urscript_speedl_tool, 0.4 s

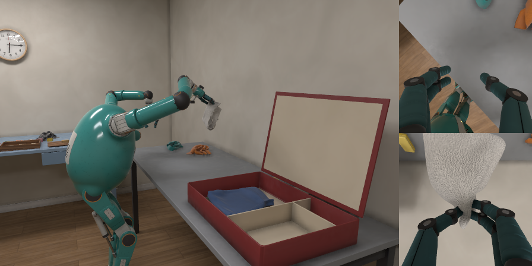R 78 156 1867, 74 58 35, -45 3 89, 6, tips 0 -10 143, 12 15 145, -12 11 145. L -373 362 2223, 4 100 7, 96 -2 -28, 54, tips 0 36 146, 12 -35 147, -12 -35 146. Base. Camera 608, 0 18 98, 100 0 0

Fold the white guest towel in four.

speedl(in_tool([0.116, 0.002, -0.020, 0.01, 0.05, 0.03]), a=5) # right
rq_move(255) # right
set_thumb([0.000, 0.000, 0.000]) # right
set_index([0.000, 0.000, 0.000]) # right
set_middle([0.000, 0.000, 0.000]) # right
speedl(in_tool([0.000, 0.000, 0.000, 0.00, 0.00, 0.00]), a=5) # left
rq_move(145) # left
set_thumb([0.000, 0.000, 0.000]) # left
set_index([0.000, 0.000, 0.000]) # left
set_middle([0.000, 0.000, 0.000]) # left
set_base([0.000, 0.000, 0.000])
